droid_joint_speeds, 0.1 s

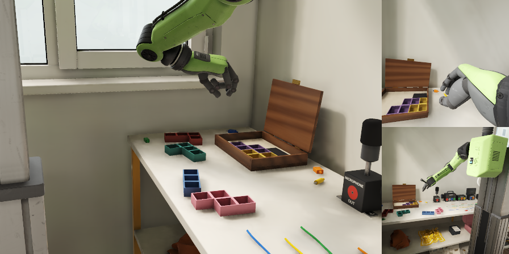R joints -37 64 114 -102 155, 248 -579 988, 23 -49 -84, -48 -81 34, 13, tips 15 33 124, 24 61 125, 6 61 126, -10 40 66. Torso joints 838. Base. Camera -648 -127 1154, 90 -37 -25, -37 -93 2

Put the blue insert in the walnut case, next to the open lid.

[-0.01, 0.00, 0.01, -0.01, 0.01, 0.86, 0.000, 0.000, 0.000, 0.000, 0.000, 0.000, 0.000, 0.000, 0.000, 0.000, 0.000, 0.000, 0.000, -0.047, 0.000, 0.13]
